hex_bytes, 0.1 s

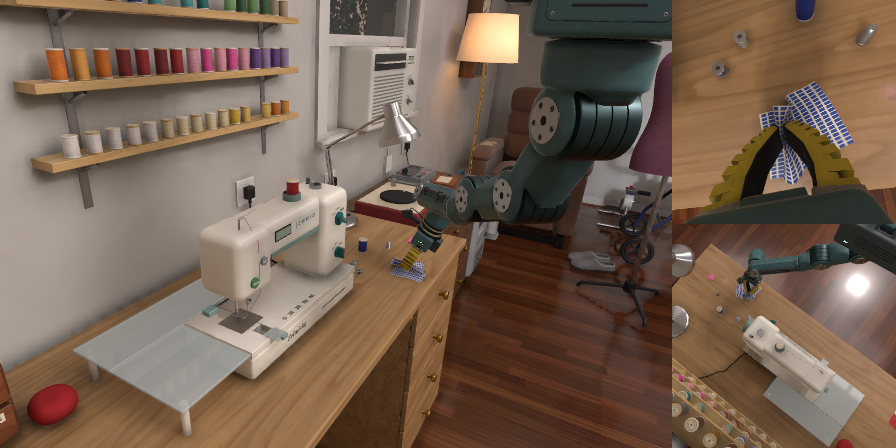R 223 610 1165, -38 91 18, 43 0 90, 3. Base. Camera 632, 1 38 92, 100 -3 0

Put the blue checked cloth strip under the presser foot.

8607C57467F281280AF14800800800
